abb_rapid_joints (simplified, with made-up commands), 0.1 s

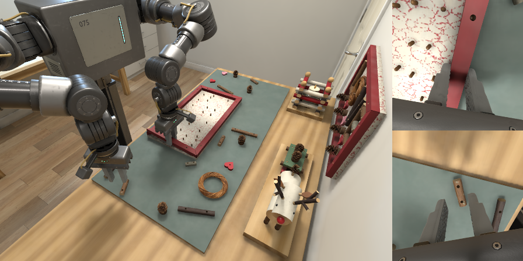R joints 104 41 -117 115 -70 2 39, 473 -294 93, 0 0 -100, -84 -54 0, 29. L joints 95 -9 -112 87 -67 7 10, 465 -44 49, 0 0 -100, 7 -100 0, 21. Torso joints 752. Base. Camera 886 -456 630, -44 59 -68, 81 59 0
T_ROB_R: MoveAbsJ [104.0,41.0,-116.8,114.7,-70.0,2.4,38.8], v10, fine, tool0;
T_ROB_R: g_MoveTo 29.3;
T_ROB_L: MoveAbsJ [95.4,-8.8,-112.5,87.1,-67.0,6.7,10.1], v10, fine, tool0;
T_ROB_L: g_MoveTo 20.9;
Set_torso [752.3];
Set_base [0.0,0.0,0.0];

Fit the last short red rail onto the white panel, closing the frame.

T_ROB_R: MoveAbsJ [104.0,41.0,-116.8,114.6,-70.0,2.4,38.8], v10, fine, tool0;
T_ROB_L: MoveAbsJ [95.0,-9.0,-112.7,86.8,-66.7,6.3,9.9], v30, fine, tool0;
T_ROB_L: g_MoveTo 0.0;
